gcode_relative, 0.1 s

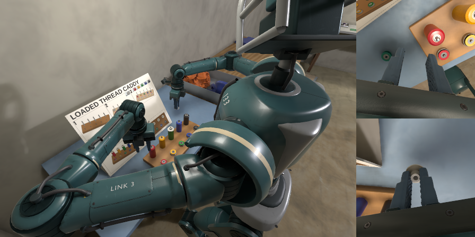R 468 -184 73, 1 2 -100, 31 -95 -1, 14. L 368 172 124, 4 -7 -100, -71 -71 2, 34. Base. Camera 13 424 656, 44 -60 -67, -81 -59 0

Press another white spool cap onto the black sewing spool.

T1 G91 G1 X-7.2 Y4.7 Z6.6 A0.0 B0.0 C0.0 S0.0
T2 G91 G1 X5.3 Y21.9 Z-4.0 A-0.3 B-0.3 C-2.8 S34.1
